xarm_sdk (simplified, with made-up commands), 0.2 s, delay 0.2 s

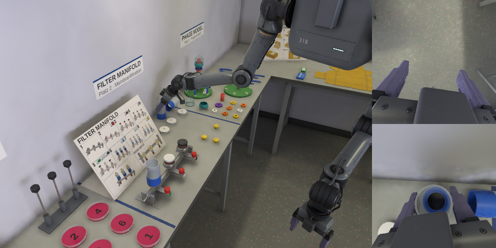R 315 -744 75, 32 -47 -82, -82 -58 0, 60. L 438 275 61, 0 0 -100, 0 -100 0, 94. Base. Camera 1116 437 904, -54 -63 -56, -76 65 0
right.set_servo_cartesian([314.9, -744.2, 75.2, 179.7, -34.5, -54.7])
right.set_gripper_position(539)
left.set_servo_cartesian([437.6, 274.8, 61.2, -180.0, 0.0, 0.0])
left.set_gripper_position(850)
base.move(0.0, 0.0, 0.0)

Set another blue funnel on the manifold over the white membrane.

right.set_servo_cartesian([329.5, -720.5, 115.5, 179.6, -34.1, -52.5])
right.set_gripper_position(413)
left.set_servo_cartesian([437.6, 274.7, 61.2, -180.0, 0.0, 0.0])
base.move(0.1, 0.0, 0.0)
